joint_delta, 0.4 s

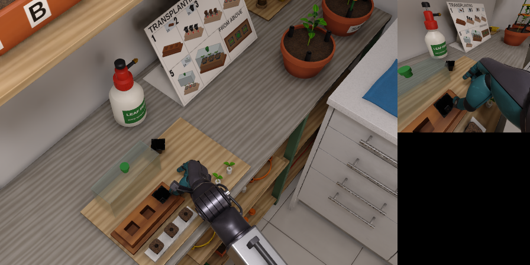R joints 18 97 118 -16 -49 73, 770 -256 97, 57 18 -80, 29 -96 0, 30, tips 15 14 122, 15 81 123, 6 36 87, -9 31 78, -18 32 70. Torso joints 475. Base. Camera 392 208 1240, 30 -46 -84, -83 -55 0

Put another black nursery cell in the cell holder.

R585499515755510149499t500500500i500500500m500500499r500500499l501500501 B500500500
